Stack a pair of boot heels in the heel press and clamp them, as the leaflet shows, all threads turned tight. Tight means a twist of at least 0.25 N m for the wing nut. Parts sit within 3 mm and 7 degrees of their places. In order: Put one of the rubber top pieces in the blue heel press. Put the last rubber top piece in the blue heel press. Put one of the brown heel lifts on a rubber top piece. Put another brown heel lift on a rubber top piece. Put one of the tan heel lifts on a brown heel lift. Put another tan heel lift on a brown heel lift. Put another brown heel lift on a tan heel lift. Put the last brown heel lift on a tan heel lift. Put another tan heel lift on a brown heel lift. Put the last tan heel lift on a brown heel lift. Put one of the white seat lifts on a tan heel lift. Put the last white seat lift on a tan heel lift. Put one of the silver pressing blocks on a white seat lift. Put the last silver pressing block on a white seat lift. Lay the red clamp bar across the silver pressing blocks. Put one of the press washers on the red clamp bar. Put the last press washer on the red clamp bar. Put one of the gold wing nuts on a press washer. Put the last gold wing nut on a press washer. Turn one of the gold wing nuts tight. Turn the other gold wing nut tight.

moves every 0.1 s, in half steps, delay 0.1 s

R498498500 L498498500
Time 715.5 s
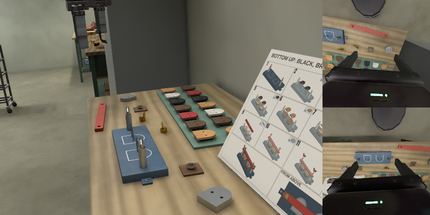C518 R448523454500600500471500596110e411435390 L444523550500600500471500596110e377441584

hold
R499498496
R501496492500500498500
R506494487503498496500 L496500499
R509494479e489500490
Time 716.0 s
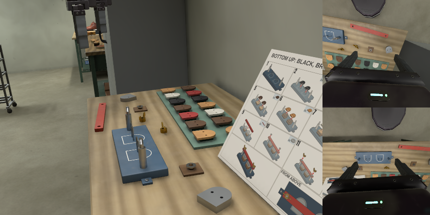C518 R449523453500600500471500596110e410436389 L444523550500600500471500596110e378441584

R512492474503498496500e485498490
R513490472503496494500e482502483
R514490466505494495500e479506478
R517492460505494495500e478508476
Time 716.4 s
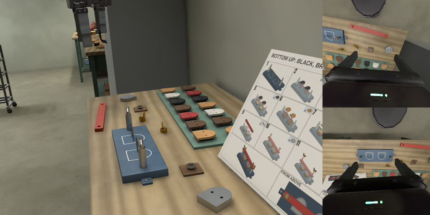C518 R452521448503600503469499595110e406436385 L444523550500600500471500596110e378441584

R517492458505494495500e476510476
R515492456505492495500e472512471
R512494453507490493500e471516469
R510498453509488493500e471522467
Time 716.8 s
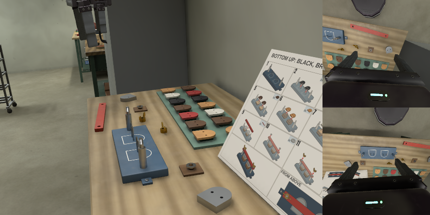C518 R456520439507600507463495593110e400439378 L444523550500600500471500596110e378441584

R507502455509486493500e473528467
R507506459509484493500e473532465
R504510462511482494500e475536468
R501514468511480492500e477542468
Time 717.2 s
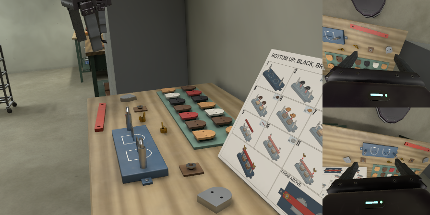C518 R458521428510598516453490588110e392446369 L444523550500600500471500596110e378441584

R498520475511476492500
R497526483511472492500
R495530493514468490500e492554476
R493532505514466490500e500564476
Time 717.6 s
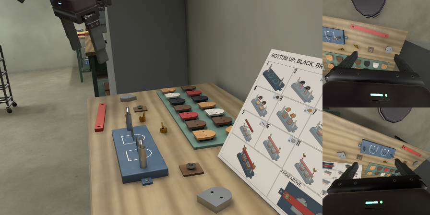C518 R459525422512595528437485576110e387457362 L444523550500600500471500596110e378441584

R493536515512462490500e509564479
R492538525512458488500e516564486
R492536537512454486500e524564492
R490534547513452484500e529562497
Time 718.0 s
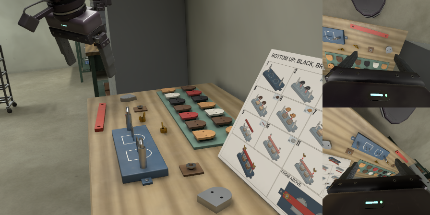C518 R458534425509591541416484552110e387470358 L444523550500600500471500596110e378441584

R489534553511450484500e536556502
R488532559509446481500e546552505
R486530563507444479500e547548512
R486524563506442477500e548540516
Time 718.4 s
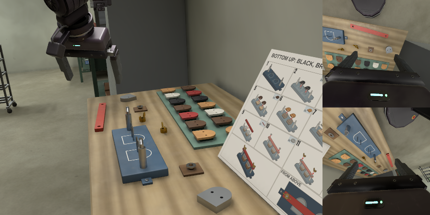C518 R457542437501586551401493514110e394482358 L444523550500600500471500596110e378441584

R482524562504440476500e553530521 Le505500497
R482520558502440476500e553520525
R482520558501434472500e560510528
R484520550496438473500e556500531
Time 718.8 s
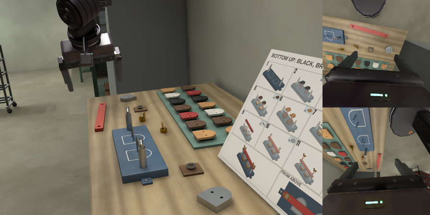C518 R454547450493584553405511470110e405489361 L444523550500600500471500596110e378441584

R485520540494442475500e556492531
R487516530494444477500e547484534
R489514520492446476500e544478531
R492514511490448476500e540476529
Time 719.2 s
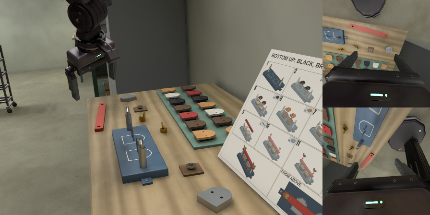C518 R451552459486588545433525430110e416487368 L444523550500600500471500596110e378441584

R495514503489450478500e534468530
R500512498487452480500e533462534
R506508491487456482500e527464531
R508506485485458481500e522462526
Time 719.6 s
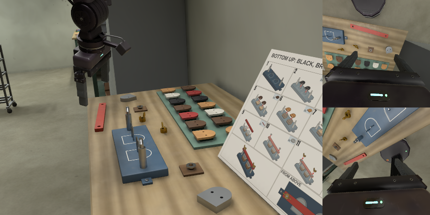C518 R451555460487594532470527408110e423480374 L444523550500600500471500596110e377441584

R509506479484462483500e518464525
R510502477484466485500e514462525
R512500476486468488500e512460526
R514498474485472490500e509464522
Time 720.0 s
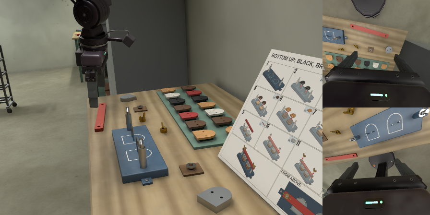C518 R454557456491598517502517402110e427472379 L444523550500600500471500596110e377441584

R514496474487478490500e507470521
R512496476487480490500e504474515
R509496479489482492500e504476515
R507496483491488494500e504480515
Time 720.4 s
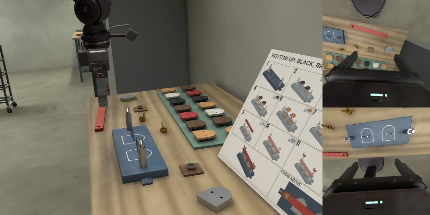C518 R457556450497600506522507403110e427465383 L444523550500600500471500596110e377441584

R507494485492492497500e502484511
R504496490494492497500e503490507
R501498496e503494507
R498498498
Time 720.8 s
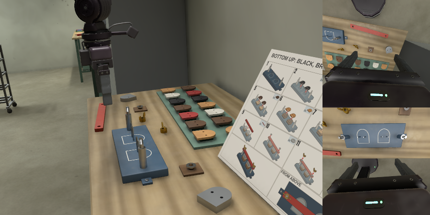C518 R459556447500600500530500405110e427462384 L444523550500600500471500596110e377441584

hold
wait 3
R498498502
R496498501
hold
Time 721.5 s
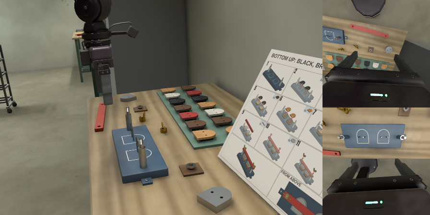C518 R459556446500600500531500405110e427461384 L444523550500600500471500596110e377441584

hold
hold
B502498499
B508494497
R498498500 B516487494
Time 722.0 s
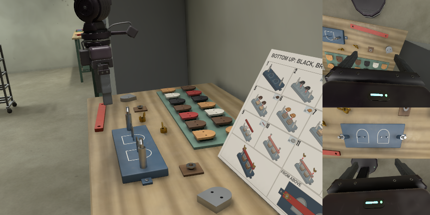C518 R459555446500600500530500405110e427461384 L444523550500600500471500596110e378441583

B525480490
B532474487
B537469485
L501498496 B541466483
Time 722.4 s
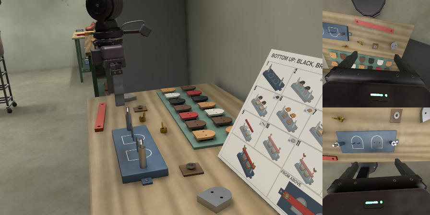C518 R470555438500600500528500404110e437461377 L458523543500600500474500597110e393441577

B544464482
B544464482
B542465483
B540467484
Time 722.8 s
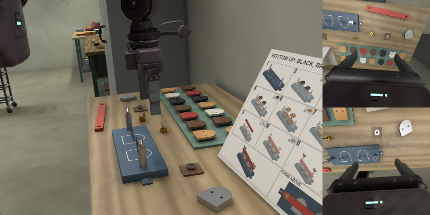C518 R491556421500600500523500403110e454461362 L485523526500600500479500598110e421441564

B536471485
B530476488
B523481491
B515487494
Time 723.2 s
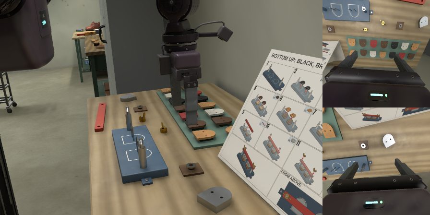C518 R508556405500600500518500402110e467461348 L506523510499600500484500599110e444441553

R494496504 B506495497
hold
hold
hold
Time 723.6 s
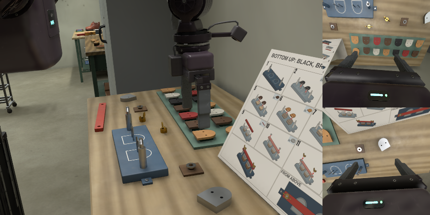C518 R511555402500600500517500401110e471461345 L511523507500600500485500599110e449441550

hold
hold
hold
hold
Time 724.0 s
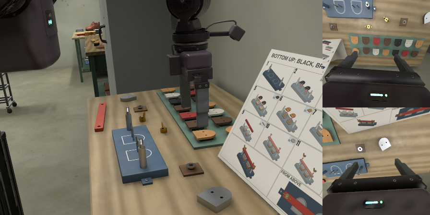C518 R511556402500600500517500401110e471461345 L511523507500600500485500599110e450441549

hold
hold
R504498508 L498498506500506500500
R516502516500500500460 L502498510500518500460
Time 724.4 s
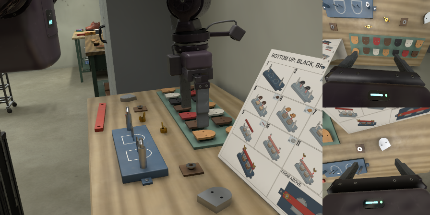C518 R511555402500600500517500401110e471461345 L511523507500600500485500599110e450441549

R537518533500500500460 L510500524500542500460
R555538551500498500460 L513500538500568500460
R565556561e569532573 L517504550500586500500e492490496
R561564557e563544571 L519512556500596500470e492488494
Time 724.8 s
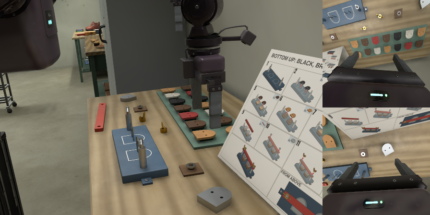C518 R519560409499600500517500402110e479461354 L513523512499600500517500599096e449441550

R541550539500500498466 L519534556500602498500e506508504
R520526520 L517558554500604498500e520536520
R504508506 L515576554500604500500e529556527
R500500500 L517586554500604500500e531566527
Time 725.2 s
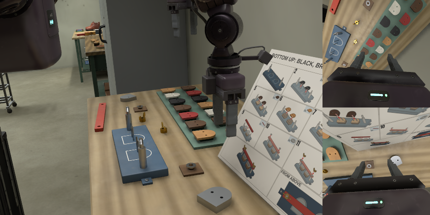C518 R529571418499600500518500402067e488468365 L518531524500600500581500559066e449443552

L519590554500602498500e529572527
L521590554500602498500e528572523
L521590556502604498500e526572517
L519590554502604498500e526572511
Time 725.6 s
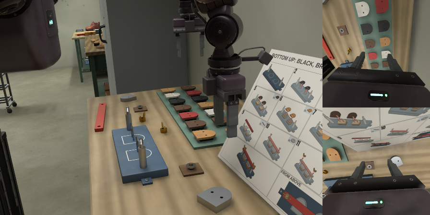C518 R530571418500600500518500402067e488468365 L522551537499600499599501484066e454458558

L519590554500604498500e524568504
L519588552500602498500e524568498
L517584546500592498500e524572494
L515578538500578498500e522564490
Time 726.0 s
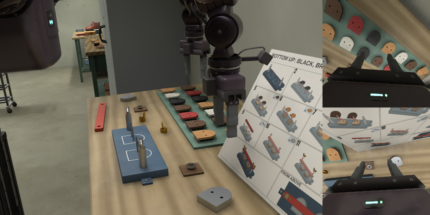C518 R529571418500600500518500402067e488468365 L527572549499600500557500418066e459473560

L509554526500552498500e518542488
L504528512500528498500e512524490
L500508502e508514492
hold
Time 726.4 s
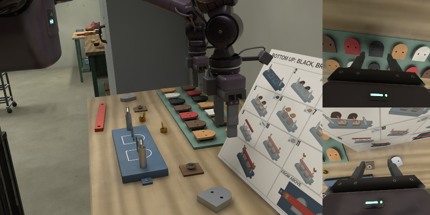C518 R530571418500600500518500402067e488468365 L530585556500600499519499402066e462482559

R498498500
hold
hold
hold
L496498498
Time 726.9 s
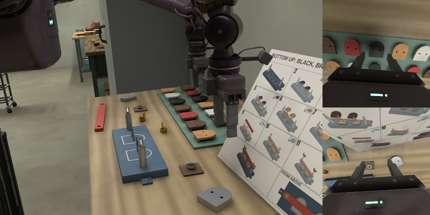C518 R530571418500600500518500402067e488468365 L530585556500600500518499402066e461483559

R498500496 L494496496
hold
hold
L498498500
hold
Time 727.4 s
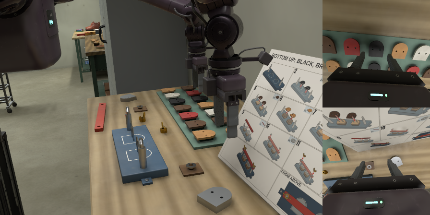C518 R530571418500600500518500402067e488468365 L530585555500600500518499402066e461482560

L498504500
L498514500
L498522498
L498530498502502500500
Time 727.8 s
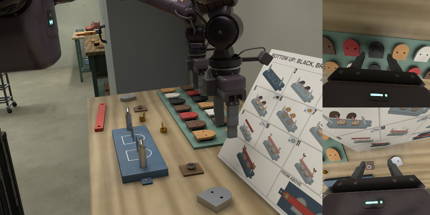C518 R530571418500600500518500402067e488468365 L530587556500600499518499402066e462483559

L498530500
L496524500
L496516500500500500460
L496510500500500500460
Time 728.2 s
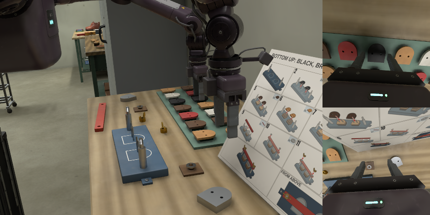C518 R530571418500600500518500402067e488468365 L530593556500600500517500402066e463487558

L496504498500500500460
L498500498
hold
L498498498500500500460
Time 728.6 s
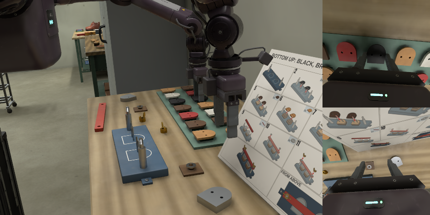C518 R530571418500600500518500402067e488468365 L530595556500600500518500402053e464488557

L498498498500500500490
L496498498500500500490
L496498500500500500490
hold
hold
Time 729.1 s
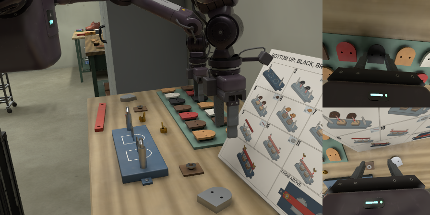C518 R530571418500600500518500402067e488468365 L530595556500600500517500402050e464488557

hold
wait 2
L496486496
L492468488
L483442468
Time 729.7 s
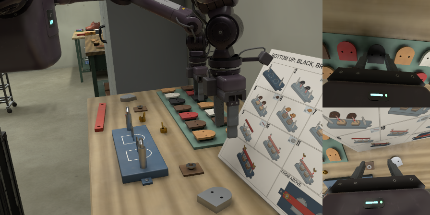C518 R530571418500600500518500402067e488468365 L530593555500600500517500402050e463488557

R496498498 L471424445
L458434419500498500500
L450460399
L448484391e504488494
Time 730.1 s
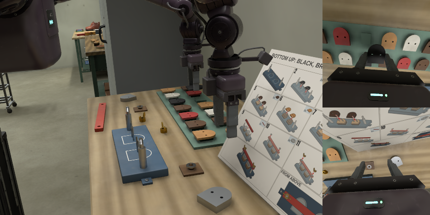C518 R529571418500600500518500402067e488468365 L523579541501600500518500402050e458480562

L448496391
L448500391500498500500
L446500391
L446498391
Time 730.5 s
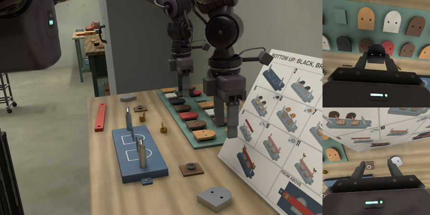C518 R530571418500600500518500402067e488468365 L512578517500600501519501402050e459478561

L446498389
L448500391e541504449
R498498500 L448500391500498500500
L448500391
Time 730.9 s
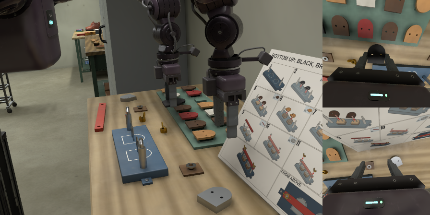C518 R529571418500600500518500402067e488468365 L500578492501600501520501402050e466480553

L446500391
L446498393498500502500e538504421
L446498393e534488409
L448500393500498500500e530490399
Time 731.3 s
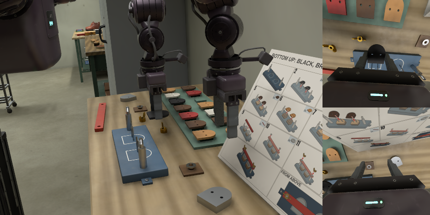C518 R529571418500600500518500402067e488468365 L489578468500600500520500402050e476481537

L450500395e524486396
L454500407e514490406
L461500427e505502426
L475498455
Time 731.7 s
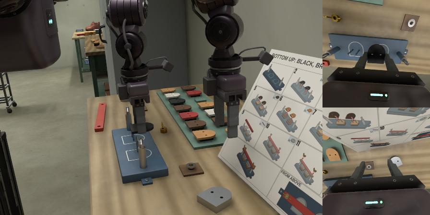C518 R530571417500600500518500402067e489468365 L478579445500600501521501402050e481478514

L488496480
L494498494
hold
hold
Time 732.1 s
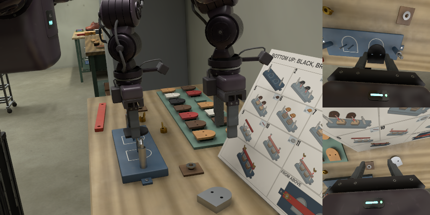C518 R530571418500600500518500402067e489468365 L476578441500600501521501402050e481479507

hold
hold
hold
L498500506
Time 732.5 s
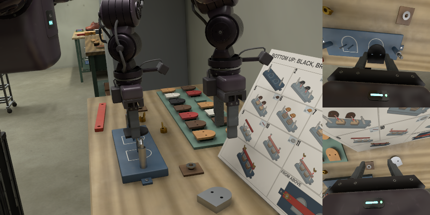C518 R530571418500600500518500402067e488468365 L476578441500600501521501402050e481479507

hold
hold
hold
L498506502
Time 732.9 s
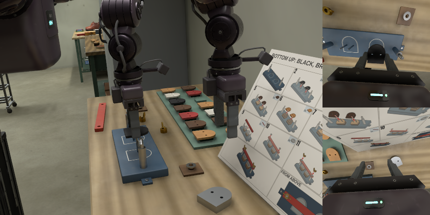C518 R530571418500600500518500402067e488468365 L476579441500600501521501402050e481479508

L498512502
L498512502
L498512502
L498514502
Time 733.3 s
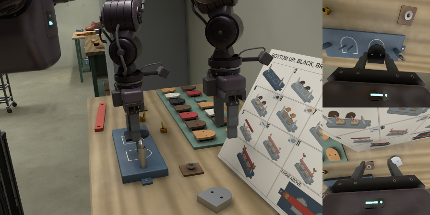C518 R530571418500600500518500402067e488468365 L476581441500600501521501402050e481481507

L498514502
L498518502
L496524502
L496530502
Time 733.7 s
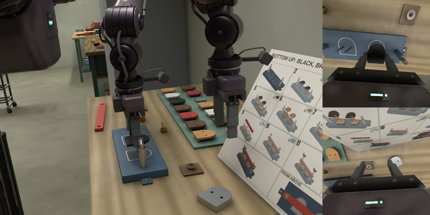C518 R529571418500600500518500402067e488468365 L476585441500600500521500402050e481483507

L498530502
L498526502
L498522502
L498514502
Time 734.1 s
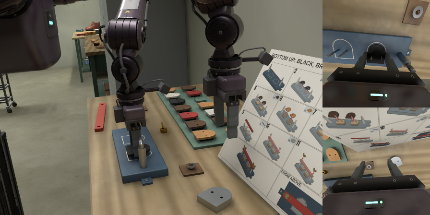C518 R530571418500600500518500402067e488468365 L476592441500600501521501402052e481487505

L498508502498500500512
L498504502
hold
hold
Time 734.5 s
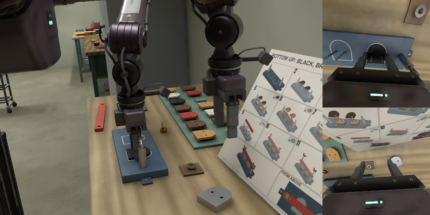C518 R529571418500600500518500402067e488468365 L476594441500600500521500402059e481488506

L498496502
L498484502
L498466504
L502438516
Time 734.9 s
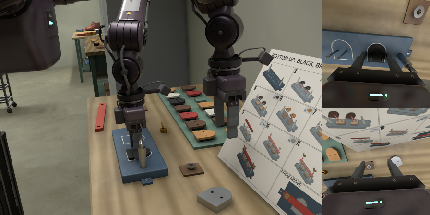C518 R530571418500600500518500402067e488468365 L476591441500600500521500402064e481488506

L505416534
L515426566e491444570
L524450595
L530476615
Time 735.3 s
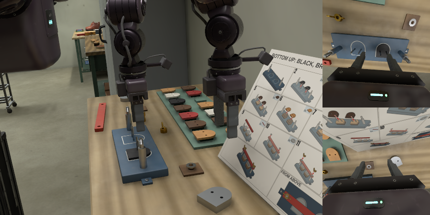C518 R529571418500600500518500402067e489468365 L479576452500600500521500402064e480477517

L530494623502502500500
L532504625
L532510623
L532512623500502500500e446494589
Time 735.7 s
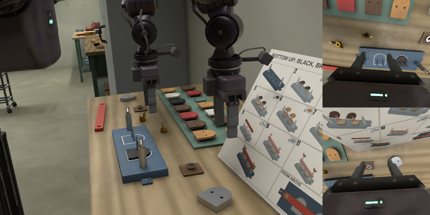C518 R530571418500600500518500402067e489468365 L487575479500600500520500402064e473473540

L532514623e444496577
L532514623e445504569
L532516623e447504559
L534516623
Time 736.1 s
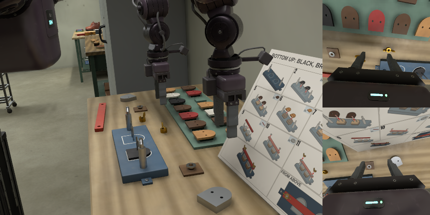C518 R529571418500600500518500402067e488468365 L494578506500600500520500402064e460473559

L534514621502502498500e453522545
L532514621
L530516621500502500500e469524525
L528514609e476526520
